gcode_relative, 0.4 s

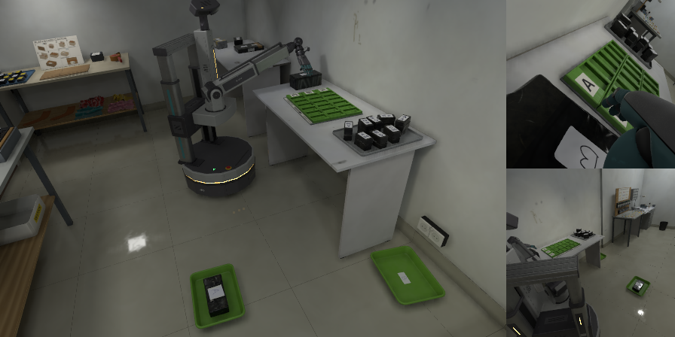R 625 426 819, 0 0 -100, 69 -72 0, 93, tips 14 -33 108, 22 126 103, 4 128 108, -12 128 104, -31 121 81. Base. Camera 1234 -1846 1587, -37 74 -57, 92 40 -8

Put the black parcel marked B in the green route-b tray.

G91 G1 X-0.2 Y0.1 Z-5.2
